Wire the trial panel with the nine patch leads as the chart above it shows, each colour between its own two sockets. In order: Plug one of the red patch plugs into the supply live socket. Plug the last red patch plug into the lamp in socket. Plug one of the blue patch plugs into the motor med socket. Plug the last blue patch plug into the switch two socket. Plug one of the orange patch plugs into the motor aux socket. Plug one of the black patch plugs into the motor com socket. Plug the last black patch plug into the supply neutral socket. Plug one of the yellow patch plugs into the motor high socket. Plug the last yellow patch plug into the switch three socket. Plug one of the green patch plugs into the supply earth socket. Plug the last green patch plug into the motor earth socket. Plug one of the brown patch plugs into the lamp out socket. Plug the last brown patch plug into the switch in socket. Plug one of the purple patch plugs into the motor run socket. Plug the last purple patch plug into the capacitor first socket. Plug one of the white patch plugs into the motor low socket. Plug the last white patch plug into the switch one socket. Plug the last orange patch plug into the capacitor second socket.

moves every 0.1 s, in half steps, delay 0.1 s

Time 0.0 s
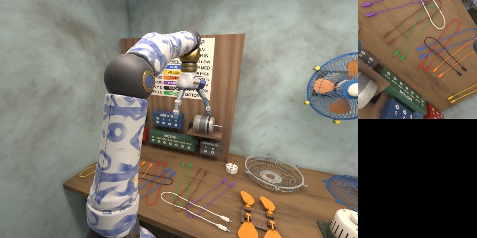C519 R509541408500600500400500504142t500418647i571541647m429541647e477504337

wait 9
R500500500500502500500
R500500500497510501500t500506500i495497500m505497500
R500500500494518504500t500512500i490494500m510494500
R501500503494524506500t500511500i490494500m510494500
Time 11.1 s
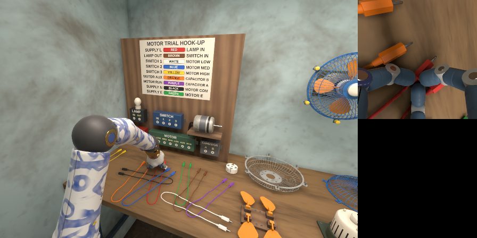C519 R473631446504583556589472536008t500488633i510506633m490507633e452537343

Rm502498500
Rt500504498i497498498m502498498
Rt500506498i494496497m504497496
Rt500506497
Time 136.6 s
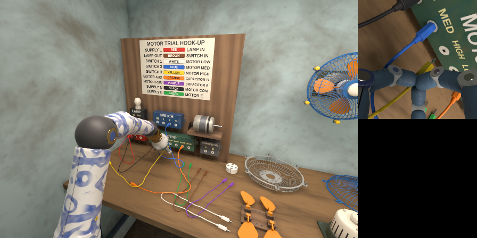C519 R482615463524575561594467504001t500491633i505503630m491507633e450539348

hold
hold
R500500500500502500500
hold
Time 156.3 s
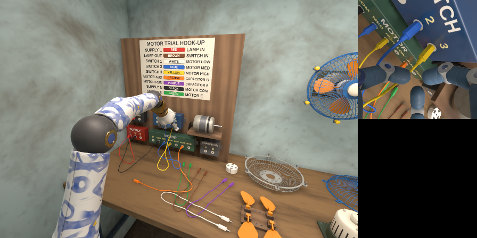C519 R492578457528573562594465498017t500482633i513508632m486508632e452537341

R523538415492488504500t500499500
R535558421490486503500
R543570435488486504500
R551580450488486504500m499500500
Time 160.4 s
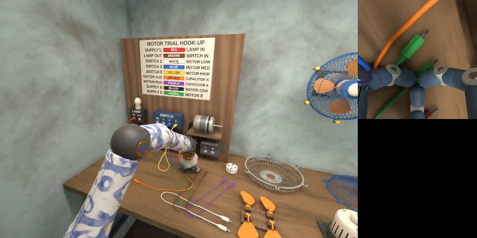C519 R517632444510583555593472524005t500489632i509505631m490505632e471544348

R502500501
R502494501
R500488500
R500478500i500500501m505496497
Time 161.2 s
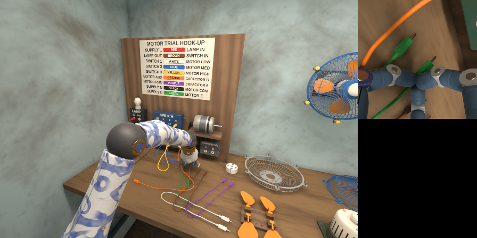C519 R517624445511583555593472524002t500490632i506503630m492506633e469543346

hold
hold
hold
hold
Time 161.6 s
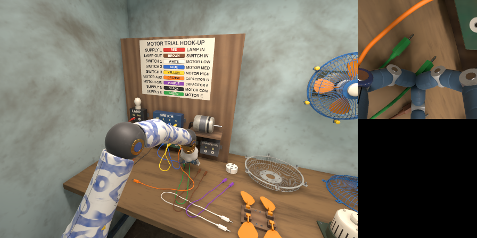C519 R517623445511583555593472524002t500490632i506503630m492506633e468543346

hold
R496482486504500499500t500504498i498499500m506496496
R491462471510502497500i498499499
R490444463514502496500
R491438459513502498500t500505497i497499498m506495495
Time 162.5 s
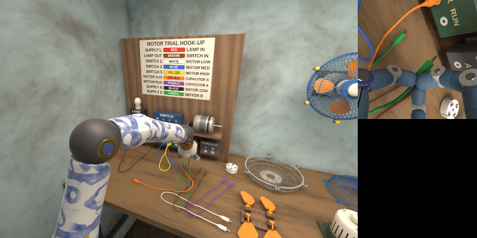C519 R515603433515573566592466517001t500490633i506503630m492506633e457534329

R504406451516504497500t500506496i495497497
R506404451516502497500m509493493
R507402454516502495500
R509402455516504495500t500507496
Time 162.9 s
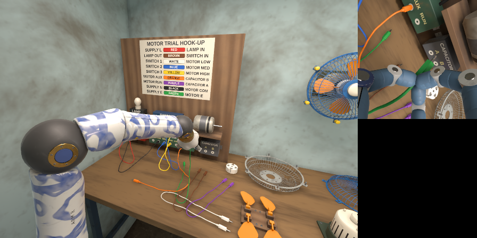C519 R516583422519564575592462510001t500490633i505503630m492506633e446532318

R512404460516504497500
R512404460516502497500
R513404462516502495500
R513402462516502495500
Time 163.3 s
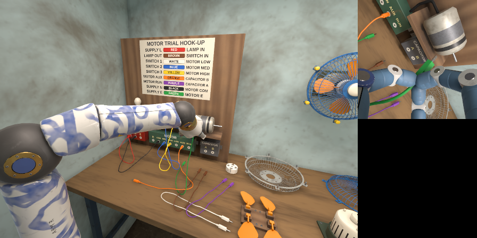C519 R518564414522555581591458504001t500491633i506503630m492506634e439531312

R514400465514504496500
R514400467514504496500
R513400468516502495500
R515400469517502493500
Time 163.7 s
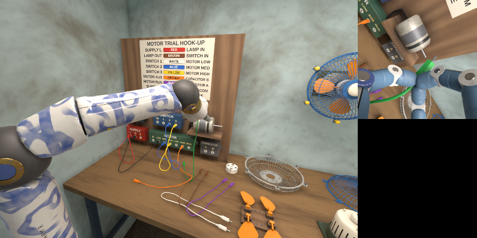C519 R521540405526544586589455496001t500491633i506503630m492506634e437532310

R514400471517504493500
R513400475516504495500
R512400477518504496500
R513398479519504494500
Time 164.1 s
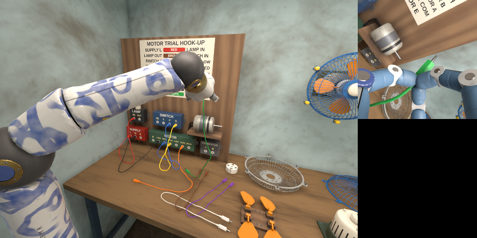C519 R524518399529532590587453488001t500491633i506503630m492506634e439531310

R510402482517504493500
R508406488517502493500
R507416492517502493500
R504426495515502494500
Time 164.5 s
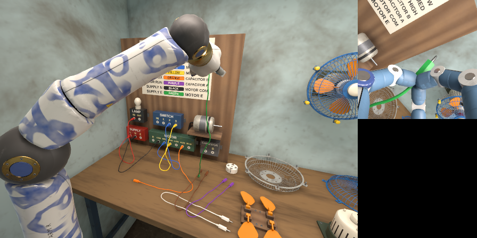C519 R526499396533521592585451481001t500491633i506503630m492506634e444531313

R503438497512502496500
R503452499512502496500
R500470500
hold
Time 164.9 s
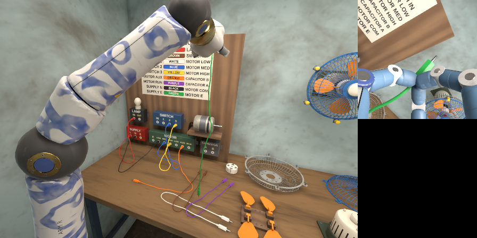C519 R527483394535511593583450475001t500491633i506503630m492506634e449532316

hold
hold
hold
hold
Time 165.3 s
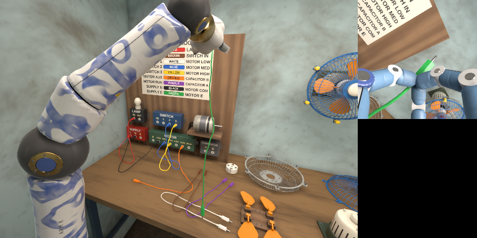C519 R527481394535509593583450474001t500491633i506503630m492506634e450532316

hold
hold
hold
hold
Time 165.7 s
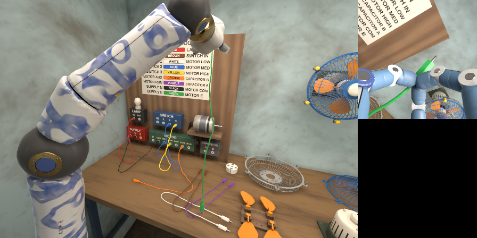C519 R527481394535509593583450474001t500491633i506503630m492506634e450532316

hold
hold
hold
hold
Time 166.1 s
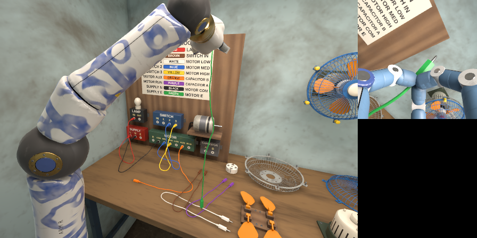C519 R527481394535509593583450474001t500491633i506503630m492506634e450532316

hold
hold
hold
hold
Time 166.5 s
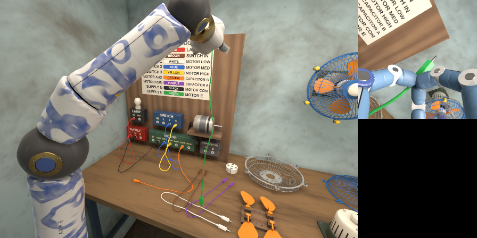C519 R527481394535509593583450474001t500491633i506503630m492506634e450532316

hold
hold
hold
hold
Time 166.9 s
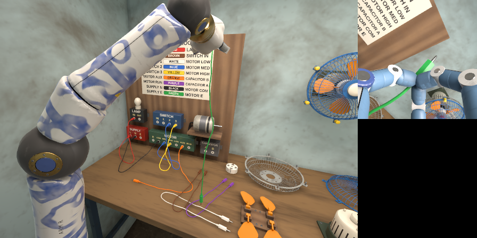C519 R527481394535509593583450474001t500491633i506503630m492506634e450532316

hold
hold
hold
hold
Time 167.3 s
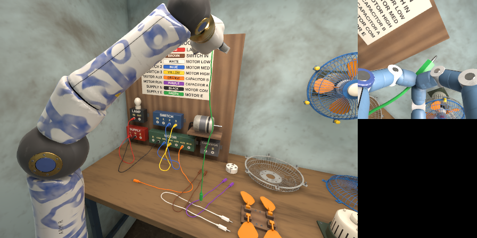C519 R527481394535509593583450474001t500491633i506503630m492506634e450532316

hold
hold
hold
hold
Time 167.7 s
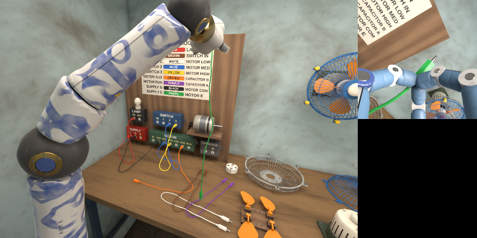C519 R527481394535509593583450474001t500491633i506503630m492506634e450532316

hold
hold
hold
hold
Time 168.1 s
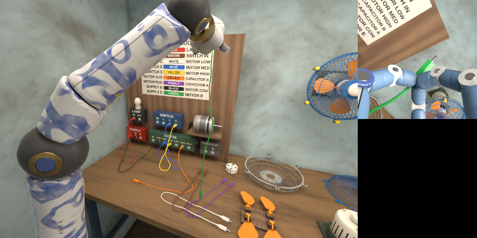C519 R527481394535509593583450474001t500491633i506503630m492506634e450532316

hold
hold
hold
hold
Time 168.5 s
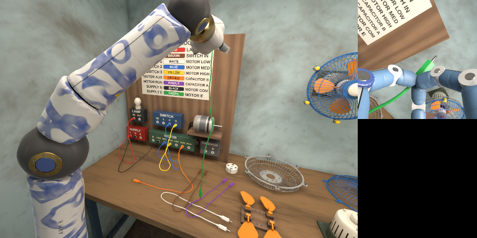C519 R527481394535509593583450474001t500491633i506503630m492506634e450532316

hold
hold
hold
hold
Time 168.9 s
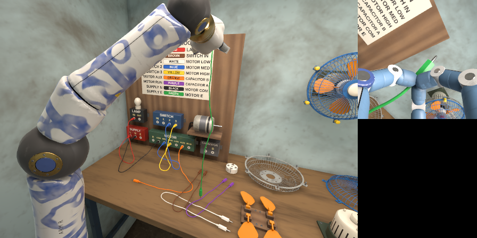C519 R527481394535509593583450474001t500491633i506503630m492506634e450532316

hold
hold
hold
hold
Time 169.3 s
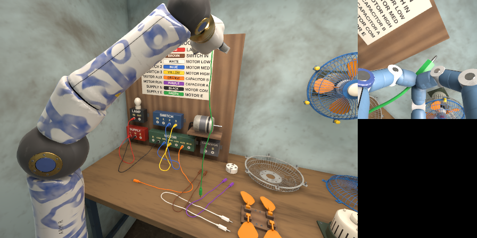C519 R527481394535509593583450474001t500491633i506503630m492506634e450532316

hold
hold
hold
hold
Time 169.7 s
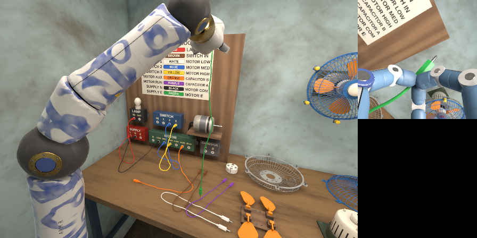C519 R527481394535509593583450474001t500491633i506503630m492506634e450532316

hold
hold
hold
hold
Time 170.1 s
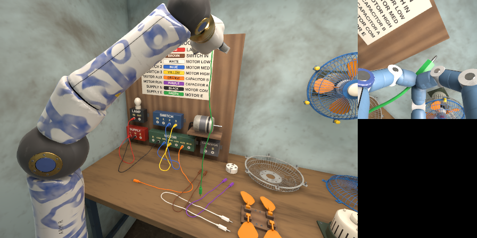C519 R527481394535509593583450474001t500491633i506503630m492506634e450532316

hold
hold
hold
hold
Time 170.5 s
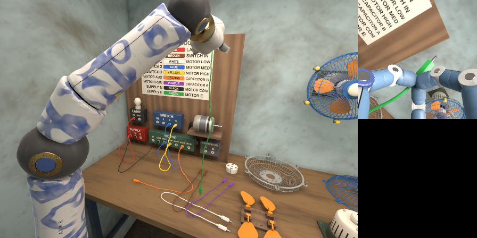C519 R527481394535509593583450474001t500491633i506503630m492506634e450532316

hold
hold
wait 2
R502500501
R503500499
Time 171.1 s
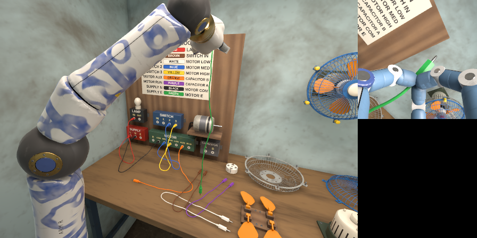C519 R527481394535509593583450474001t500491633i506503630m492506634e450532316

hold
hold
hold
hold
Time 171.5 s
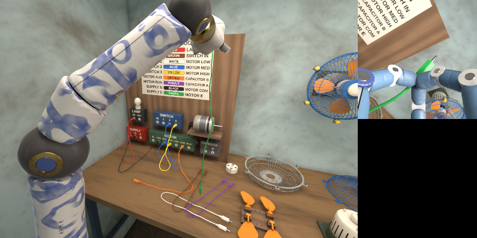C519 R527481394535509593583450474001t500491633i506503630m492506634e450532316

R501498498
R503500499
hold
hold
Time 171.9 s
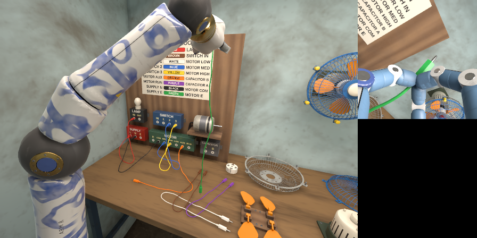C519 R527481394535509593583450474001t500491633i506503630m492506634e450532316

Re503500491
R501500498
R502500501501500503500e504500489
Re505500487
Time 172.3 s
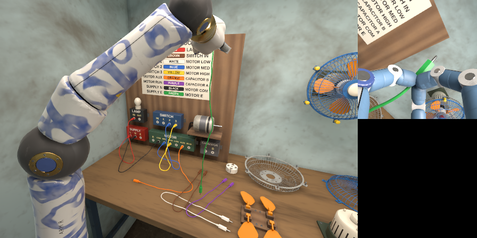C519 R527481394535509593583450474001t500491633i506503630m492506634e450532315

hold
R499504502499502502500
R488502504e508504458
R478498501e505504460
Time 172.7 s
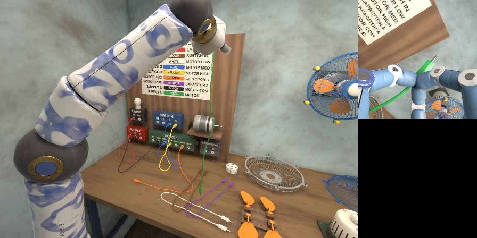C519 R527481395535509593583451474001t500491633i506503630m492506634e451532312

R478498503e500502470
R477500505
R473500504498500499500
R472498503t500505496i496498498m507494494
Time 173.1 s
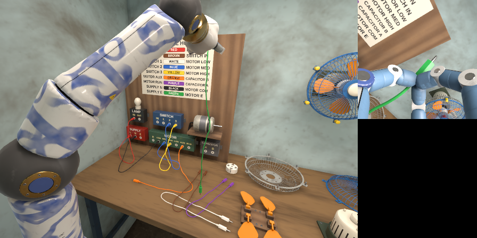C519 R522481395536509593583451473001t500491633i506503630m492506634e451532305

R468500506i497498498
R464500507499498502500
R460500505497498501500
R458500505
